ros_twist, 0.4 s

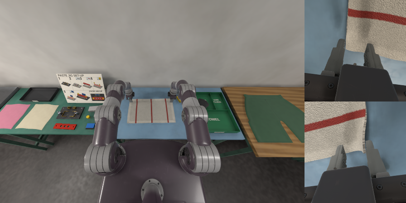R 612 -191 39, 8 0 -100, 100 0 8, 38. L 613 213 39, 10 0 -99, -99 1 -10, 38. Base. Head 0 56. Camera 18 0 877, 56 0 -83, 0 -100 0

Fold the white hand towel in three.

right_twist: {linear: {x: 0.005, y: -0.007, z: 0.088}, angular: {x: 0.00, y: -0.03, z: 0.00}}
right_gripper: {position: 0.038}
left_twist: {linear: {x: 0.006, y: 0.009, z: 0.088}, angular: {x: 0.00, y: -0.01, z: 0.00}}
left_gripper: {position: 0.038}
cmd_vel: {linear: {x: 0.000, y: 0.000}, angular: {z: 0.000}}
head: {pan: 0.00, tilt: 0.00}
